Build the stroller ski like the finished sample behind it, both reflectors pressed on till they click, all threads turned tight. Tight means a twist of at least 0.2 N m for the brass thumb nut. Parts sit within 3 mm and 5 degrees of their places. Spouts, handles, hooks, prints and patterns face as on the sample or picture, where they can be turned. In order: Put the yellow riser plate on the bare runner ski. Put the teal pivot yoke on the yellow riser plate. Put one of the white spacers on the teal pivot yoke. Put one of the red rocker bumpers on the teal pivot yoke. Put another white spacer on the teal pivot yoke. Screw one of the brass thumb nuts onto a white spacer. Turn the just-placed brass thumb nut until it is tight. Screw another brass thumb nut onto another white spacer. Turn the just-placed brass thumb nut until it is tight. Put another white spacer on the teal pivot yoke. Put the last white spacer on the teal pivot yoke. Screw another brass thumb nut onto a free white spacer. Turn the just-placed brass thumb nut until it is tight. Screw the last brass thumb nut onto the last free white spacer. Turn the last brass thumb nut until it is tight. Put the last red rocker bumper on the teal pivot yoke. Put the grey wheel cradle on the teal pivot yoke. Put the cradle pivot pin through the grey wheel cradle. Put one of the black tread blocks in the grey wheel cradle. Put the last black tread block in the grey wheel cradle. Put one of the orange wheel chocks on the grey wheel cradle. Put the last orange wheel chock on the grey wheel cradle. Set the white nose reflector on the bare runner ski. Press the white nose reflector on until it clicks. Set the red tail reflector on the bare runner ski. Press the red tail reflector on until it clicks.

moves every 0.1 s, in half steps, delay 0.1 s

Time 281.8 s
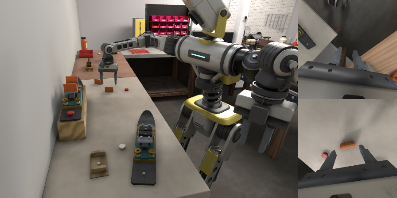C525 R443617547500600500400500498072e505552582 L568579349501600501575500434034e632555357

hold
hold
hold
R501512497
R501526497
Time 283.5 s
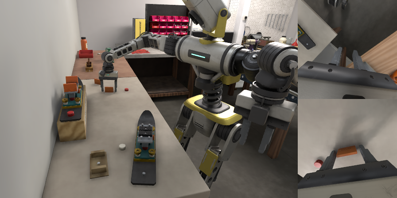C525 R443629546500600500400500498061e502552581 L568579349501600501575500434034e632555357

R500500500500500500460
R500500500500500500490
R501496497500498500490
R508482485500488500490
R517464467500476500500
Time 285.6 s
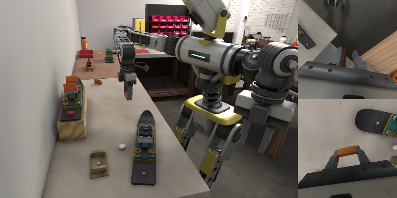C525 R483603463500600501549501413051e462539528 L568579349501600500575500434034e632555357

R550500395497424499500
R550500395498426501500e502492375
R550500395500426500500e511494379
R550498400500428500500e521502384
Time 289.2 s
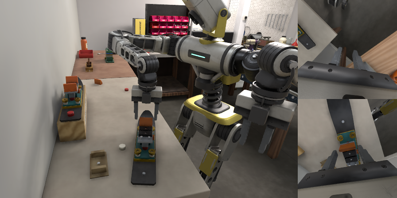C525 R502600422499600499600501494064e466537486 L568579349501600501575500434034e632555357

R456482579499550498500e476482588
R446496599501564497500
R443500609502570499508
R442500611500570500500
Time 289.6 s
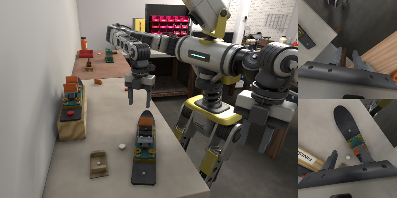C525 R492596440500600500590500456065e461535509 L568579349500600501575500434034e632555357

R442500611500570500500
R442500611502572499500e518508633
R441502610502572499500e531510627
R441500610503572501500
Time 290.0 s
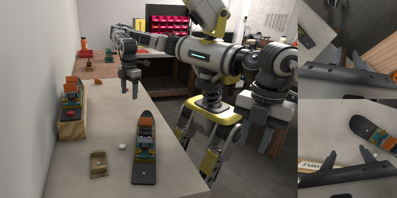C525 R479596464500600499555499416073e465538538 L568579349500600501575500434034e632555357

R442500611503572501500
R442500611502570499500
R440500612500570500500
R439500610500570500500
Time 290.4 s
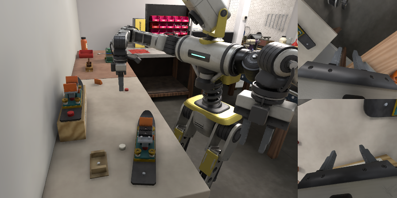C525 R467596488500600500504500400073e478544562 L568579349500600501575500434034e632555357

R442500611502572499500
R440500612502572499500
R439500610503570501500
R441502610503570501500
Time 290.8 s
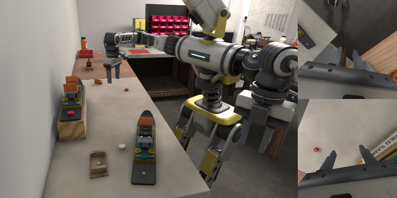C525 R454596512501600499452500412073e491549575 L568579349501600501575500434034e632555357

R441500610500572500500e542516524
R442500611500572500500e531518517
R441500610502570499500e521510512
R441500610502570499500e510504505
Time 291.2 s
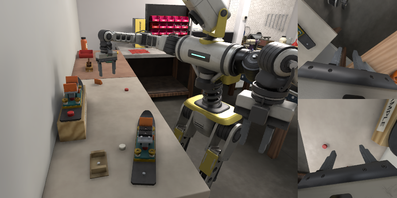C525 R441596536501600499414500449073e498552579 L568579349500600501575500434034e632555357

R441508610503570501500e503502501
R441526610503570501500
R439546610501570502500
R438566608501570502500
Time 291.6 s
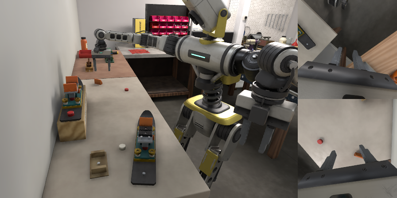C525 R429600559501600500400501499073e497551579 L568579349501600501575500434034e632555357

R445576598503564501500
R454574578503552501500
R466554551501534502500
R481526525501516502500
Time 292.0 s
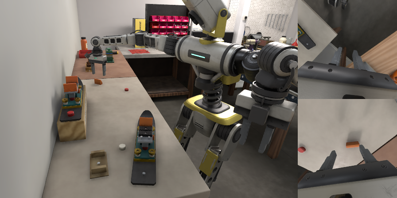C525 R419615579501600499409501542073e489549573 L568579349500600501575500434034e632555357

R492508507
R497502499
hold
hold
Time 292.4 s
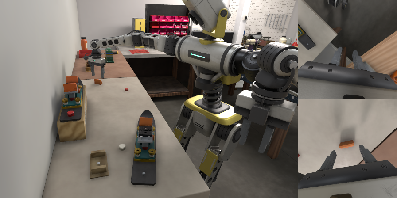C525 R417617581500600500411500545072e488549572 L568579349501600501575500434034e632555357

hold
R499512498
R501526496
R501534497503500501500
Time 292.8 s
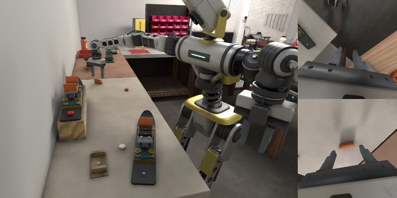C525 R417620580500600500411500545072e487550572 L568579349501600501575500434034e632555357

R499538498
R499538498
R498534501
R501522502
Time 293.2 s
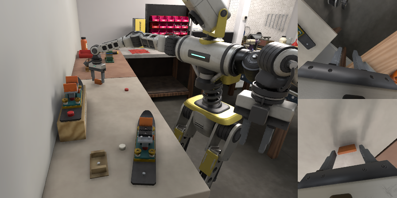C525 R417628580500600501411499545072e486550570 L568579349501600501575500434034e632555357

R500510500
hold
hold
hold
R500500500500498500460
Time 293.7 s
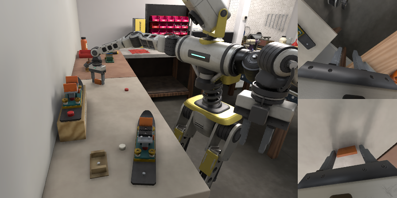C525 R417629580499600501411499545072e485550570 L568579349501600501575500434034e632555357

R500500500500498500460
R500500500500500500460
R500500500500500500490
R506492492499500498490
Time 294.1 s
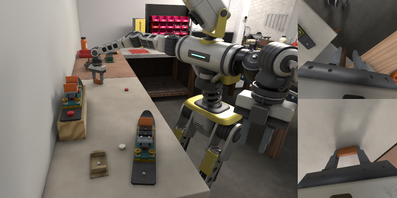C525 R417629580499600501410499544052e485550570 L568579349501600501575500434034e632555357

R512474477499498498490
R522450451497498499500
R536426423497496499500
R544412404500494500500e550510530
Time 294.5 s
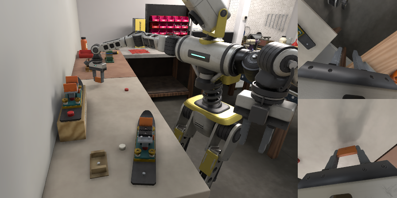C525 R422619570500600500410500543052e493550576 L568579349501600501575500434034e632555357

R548406396500492500500e532512521
R548412394499492498500e516506510
R550424395499492498500e503500501
R550446394499492498500e492498496
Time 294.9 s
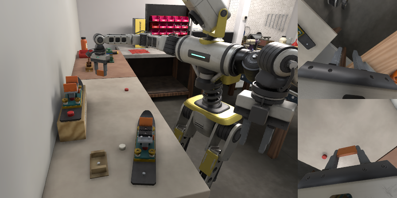C525 R432600548499600500407499538052e497552579 L568579349501600501575500434034e632555357

R549474392499492498500
R549494392499492498500
R549500392497492499500
R550500394497492499500
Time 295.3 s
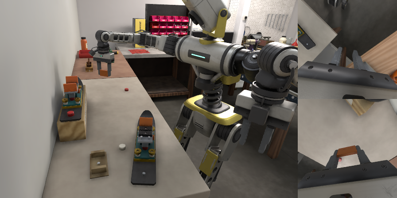C525 R443597525499600501405499532052e493550576 L568579349501600501575500434034e632555357

R550502394499492496500
R549502392499492498500
R549500392499492498500
R550500394497492499500e446478444
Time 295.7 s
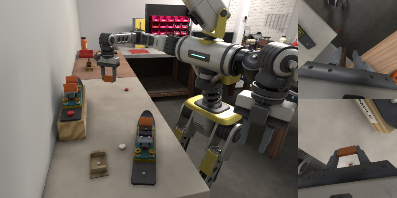C525 R453597502500600501404500527052e483546568 L568579349501600500575500434034e632555357

R548500394498492501500e443474434
R548500396500494500500e443470422
R548500396499494498500 Le500502500
R548498394497492499500
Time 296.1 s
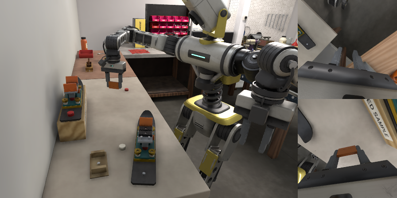C525 R464597480500600501402500522052e470540551 L568579349501600501575500434034e632555357

R548500394498492501500
R548502396500492500500
R548500394500492500500
R548500394497492499500
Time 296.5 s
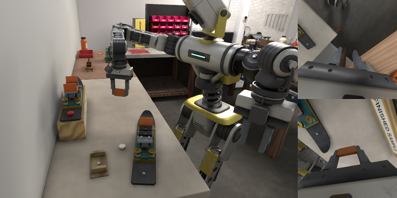C525 R474597457500600501401500516052e462536527 L568579349501600500575500434034e632555357

R548498394497494499500
R548498394498494501500
R550500395500492500500e511492385
R548500396500492500500e521494388
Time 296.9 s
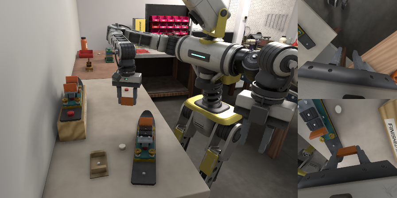C525 R485597434501600500401500511052e462535502 L568579349501600500575500434034e632555357

R548500396498492501500e530496391
R548500394498492501500
R548500394498492501500
R544512402498492501500
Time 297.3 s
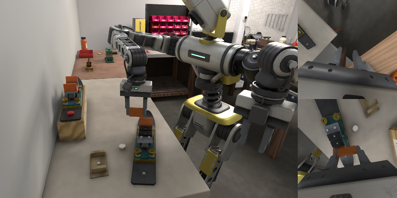C525 R495597411500600500400500505052e470535479 L568579349501600500575500434034e632555357

R538530416498494501500
R526534439498496501500
R513524468
R503512489
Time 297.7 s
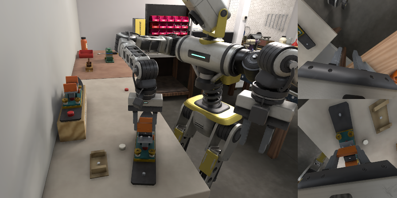C525 R502603398500600500400500502052e478540466 L568579349501600501575500434034e632555357

hold
hold
hold
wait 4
R500506506502498499500
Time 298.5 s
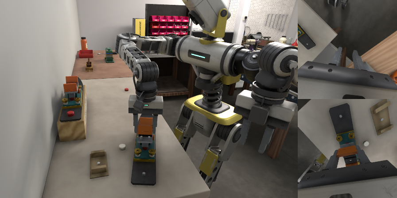C525 R502603398500600499400500502052e478541466 L568579349501600501575500434034e632555357

R501514510
R502520508e499504498
R501522502502500499500e503506495
R501524502e503508495
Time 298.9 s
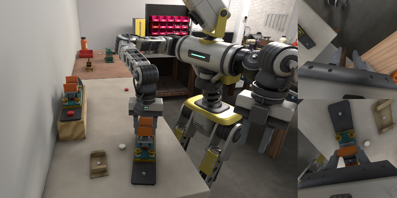C525 R502607399500600501400500501052e478542466 L568579349501600501575500434034e632555357

R500524500
R500518500
R500514500
hold
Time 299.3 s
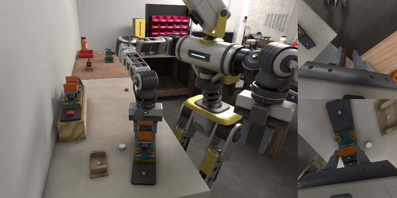C525 R502611399501600501400501501052e478544466 L568579349501600501575500434034e632555357

hold
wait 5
R500502500500500500513
hold
hold
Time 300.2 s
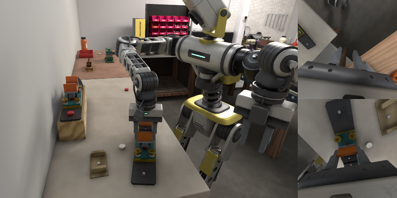C525 R502611399500600501400500501065e478544465 L568579349501600501575500434034e632555357

hold
R500490500
R500474500
R498452501
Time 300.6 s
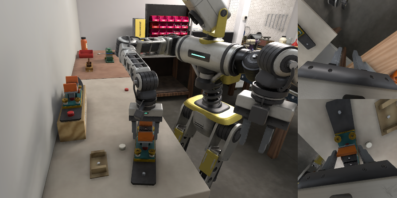C525 R502609399500600501400500501065e478543466 L568579349501600501575500434034e632555357

R492432502
R474436511500504500500
R444460520500510500500
R419494528500512500482e470494543
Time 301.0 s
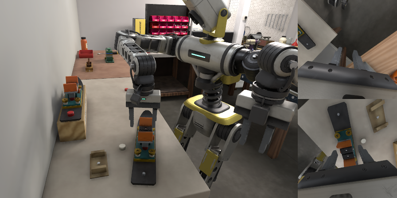C525 R496597401500600501400500504065e476537470 L568579349500600501575500434034e632555357

R409524532498514501500e468508544
R425550527498512501500e474522536
R455570517500506500500
R479582507
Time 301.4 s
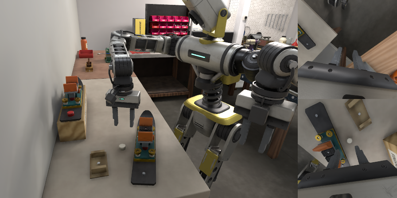C525 R481607407501600500401501512047e470542477 L568579349501600501575500434034e632555357

R492584502501502502500
R500570500
R502548499
R500528500
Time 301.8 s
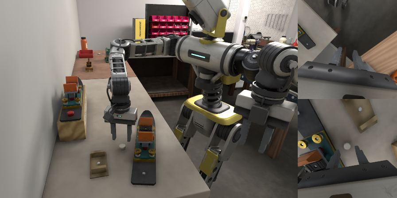C525 R480621407500600501401500513047e471550476 L568579349501600501575500434034e632555357

hold
hold
hold
hold
R502512499
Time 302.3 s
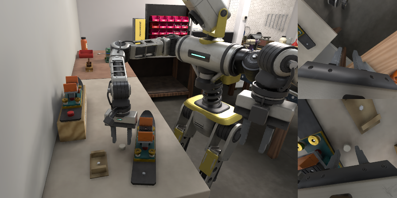C525 R480623407500600500401500513047e471551476 L568579349501600501575500434034e632555357

R502524499
R503532501
R502528499e503510497
R500516500498500501500e500504500
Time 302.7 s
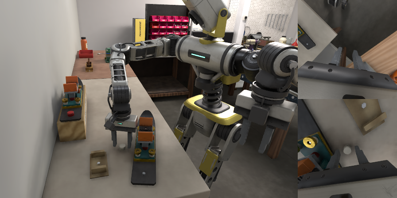C525 R480628407500600500401500513047e471554475 L568579349501600501575500434034e632555357

Re499500503
R500500500
hold
hold
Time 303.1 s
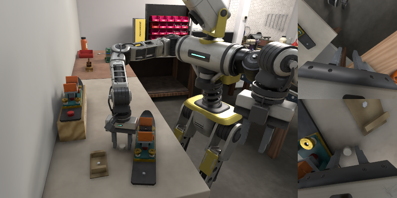C525 R480629407500600500401500513047e471554476 L568579349501600501575500434034e632555357

hold
R500500500500500500460
R500500500500500500460
R500500500500500500474
hold
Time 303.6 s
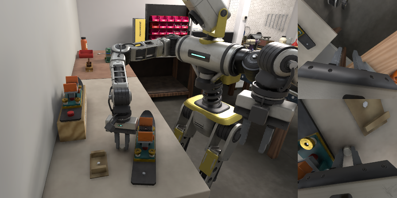C525 R480629407500600500401500513025e471554476 L568579349501600501575500434034e632555357

R500498500
R500482500
R500462500
R500436500
R498418501e496454506
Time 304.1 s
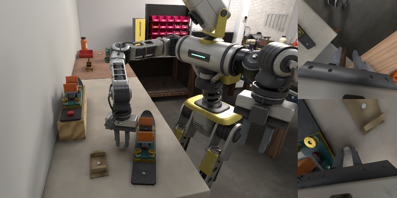C525 R480624407500600499401500513025e470550477 L568579349501600501575500434034e632555357

R501408502e496450508
R504408507e497452509
R519408525e492450526
R532414546e486448542
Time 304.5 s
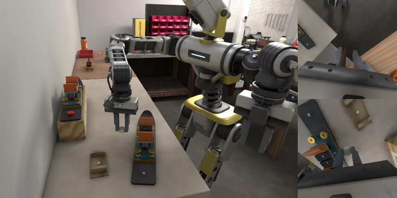C525 R481604408499600499401500513025e469539480 L568579349501600501575500434034e632555357

R546444571e482460554
R558480588501500497500e480478561
R564528595e479502559
R564566593
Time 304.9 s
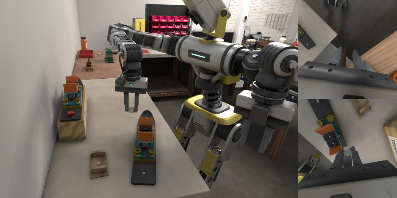C525 R491595424500600499401500513025e465534493 L568579349501600501575500434034e632555357

R552584576502500499500
R537584555
R520578529
R508568510
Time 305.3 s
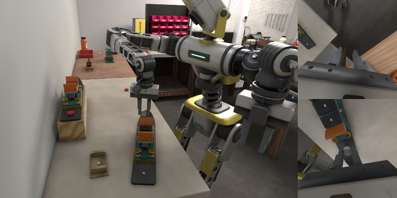C525 R501612439500600500401500513025e462542497 L568579349500600501575500434034e632555357

R501544502
R499520498
hold
R500502500
